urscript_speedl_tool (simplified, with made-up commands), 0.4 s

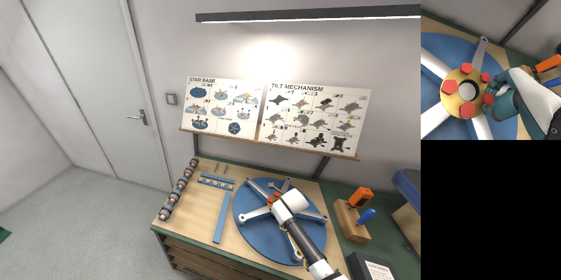R 385 702 400, 0 100 0, 75 0 66, 23, tips 15 26 124, 24 63 125, 7 65 125, -10 41 66, -21 39 59. Base. Head -13 35. Camera 817, 0 58 82, 100 0 0

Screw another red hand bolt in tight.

speedl(in_tool([-0.001, 0.001, 0.001, 0.00, 0.00, 0.41]), a=5)
rq_move(242)
set_thumb([0.005, 0.057, -0.023])
set_index([-0.004, -0.030, -0.010])
set_middle([-0.001, -0.028, -0.011])
set_ring([0.000, 0.000, -0.013])
set_little([0.003, 0.001, -0.009])
set_base([0.000, 0.000, 0.000])
set_head([0.00, 0.00])
